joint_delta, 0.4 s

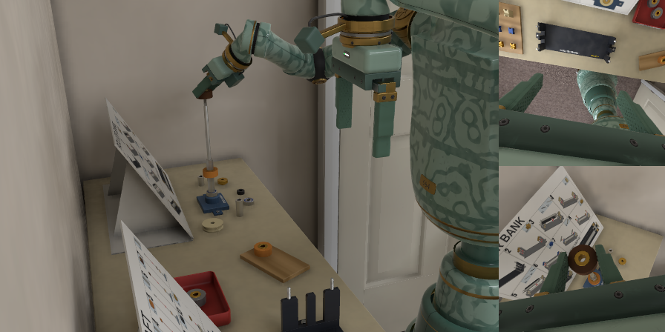R joints 50 53 -34 115 71 -138 -56, 528 -429 319, 52 -56 -64, -74 -68 0, 40. L joints 123 57 -94 108 156 -128 100, 420 278 419, 1 -1 -100, 1 -100 1, 110. Torso joints 367. Base. Camera 722 959 671, -20 -91 -37, -97 23 -4

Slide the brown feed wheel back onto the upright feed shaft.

R482504490497466537490492 L500499500499500500500500 B500500500
